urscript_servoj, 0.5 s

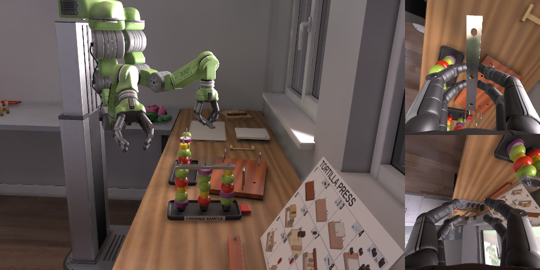R joints 63 -23 50 110 139 114 56, 274 -609 247, 26 -64 -72, 93 38 0, 44, tips 18 -30 147, 18 30 147, -18 30 146, -18 -30 147. L joints -39 16 56 46 107 162 -14, 476 -122 199, 1 0 -100, 94 34 0, 15, tips 19 15 145, 18 -16 145, -18 -16 145, -18 15 145. Torso joints 733. Base. Camera 506 -1597 585, -3 96 -29, 100 4 2
servoj([1.1004, -0.3962, 0.8721, 1.9143, 2.4300, 1.9849, 0.9775]) # right
rq_move(166) # right
set_thumb([0.018, -0.030, 0.147]) # right
set_index([0.018, 0.030, 0.147]) # right
set_middle([-0.018, 0.030, 0.146]) # right
set_ring([-0.018, -0.030, 0.147]) # right
servoj([-0.6788, 0.2859, 0.9695, 0.8061, 1.8738, 2.8306, -0.2417]) # left
rq_move(224) # left
set_thumb([0.019, 0.015, 0.145]) # left
set_index([0.018, -0.016, 0.145]) # left
set_middle([-0.018, -0.016, 0.145]) # left
set_ring([-0.018, 0.015, 0.145]) # left
set_torso([0.733])
set_base([0.000, 0.000, 0.0000])

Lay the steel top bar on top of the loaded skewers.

servoj([1.0989, -0.3966, 0.8724, 1.9147, 2.4292, 1.9852, 0.9779]) # right
rq_move(165) # right
servoj([-0.9507, 0.3440, 1.0416, 0.6768, 1.8422, 2.8645, -0.3341]) # left
rq_move(254) # left
set_thumb([0.019, -0.013, 0.129]) # left
set_index([0.018, 0.025, 0.118]) # left
set_middle([-0.018, 0.025, 0.118]) # left
set_ring([-0.018, -0.026, 0.119]) # left
set_base([0.000, 0.000, 0.0003])
